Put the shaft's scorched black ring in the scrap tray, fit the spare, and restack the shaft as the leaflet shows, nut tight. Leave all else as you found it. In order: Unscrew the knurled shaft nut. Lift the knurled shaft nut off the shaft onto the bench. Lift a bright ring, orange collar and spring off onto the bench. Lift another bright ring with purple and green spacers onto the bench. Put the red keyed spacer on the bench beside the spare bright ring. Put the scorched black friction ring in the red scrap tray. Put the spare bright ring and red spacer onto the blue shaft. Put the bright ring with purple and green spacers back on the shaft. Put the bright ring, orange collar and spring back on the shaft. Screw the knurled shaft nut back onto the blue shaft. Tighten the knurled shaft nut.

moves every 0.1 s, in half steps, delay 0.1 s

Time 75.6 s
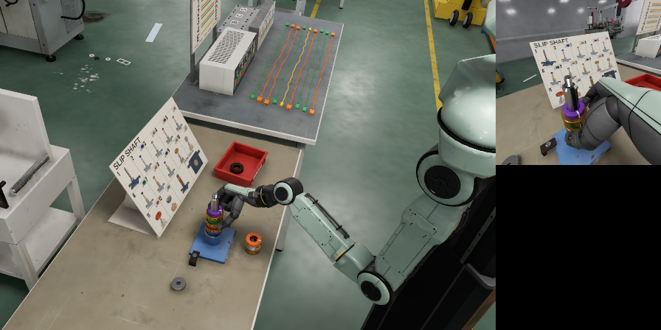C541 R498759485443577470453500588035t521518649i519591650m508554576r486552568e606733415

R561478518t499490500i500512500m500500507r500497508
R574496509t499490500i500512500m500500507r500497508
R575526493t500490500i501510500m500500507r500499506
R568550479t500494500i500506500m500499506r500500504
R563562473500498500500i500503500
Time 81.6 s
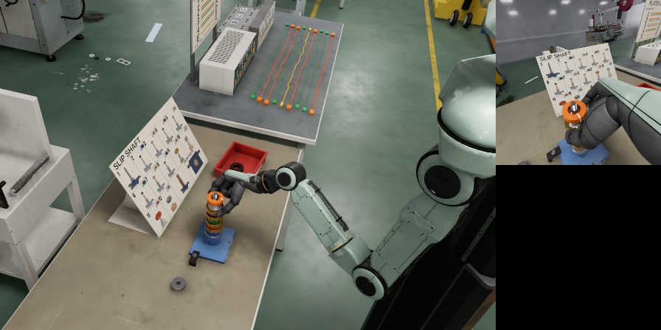C541 R497744485443577470453499588031t521521649i519588650m508554576r486551568e603733419

hold
R500502500498500499500t500511498i501489498
Rt499500500i500499500
Rt500499500i500501500
hold
Rt500499500i500501500
R504498501
R524482512t500495500i500505500m500500501r500500501
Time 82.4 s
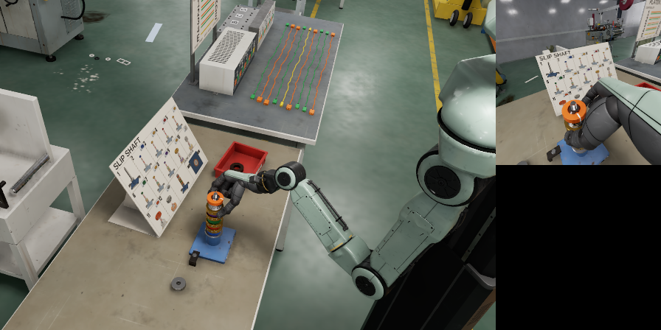C541 R497745485444577469453500588035t521519649i519591650m508554576r486551568e603733419

R544462522t499493500i500510500m500499506r500498505
R542436515503502497500t499491500i501512500m500499507r500499506
R524418500502504494500t499492500i501510500m500500507r500499506
R483422474504502493500t499495500i500505500m500500507r500499506
R445442453505498491500m500499506r500499505
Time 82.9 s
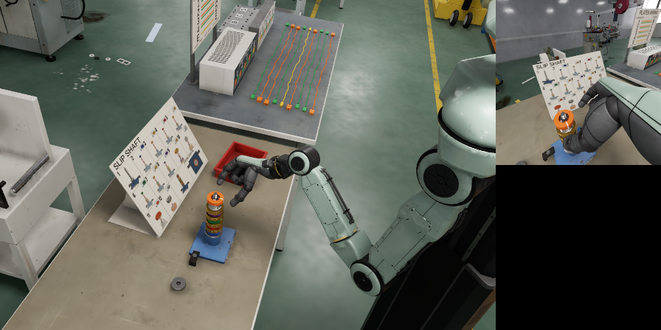C541 R504728486445579472455500589052t520508649i520604650m508553585r487550575e600732422

R422472441504490490500m500499505r500499504
R416498438505484491500
R422524438506482490500
R433546437510482488500
R447566439514482483500
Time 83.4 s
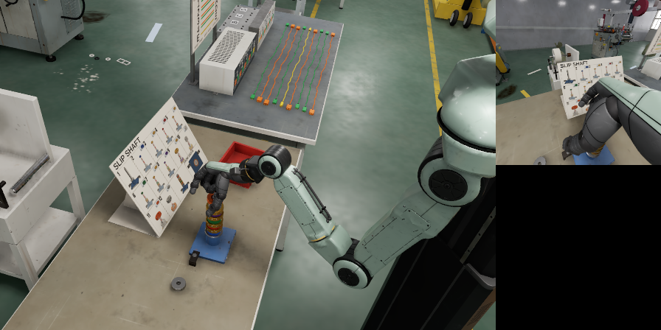C541 R485729471456585471445500583052t520507649i519605650m508552589r487549579e590730425

R460578442517484480500
R470588445518486479500
R479592448520488477500
R481592449521488479500
R481592449521488479500
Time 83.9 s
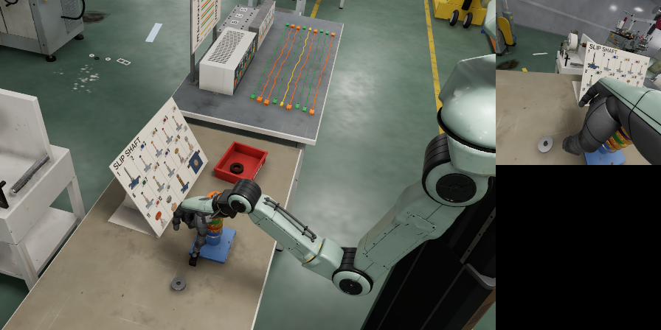C541 R476755455480597484433498574052t520507649i519605650m508552590r487549579e588730418

R481592449520488477500
R479590450518488479500
R484578457516490482500
R488556468513492488500
R493528483
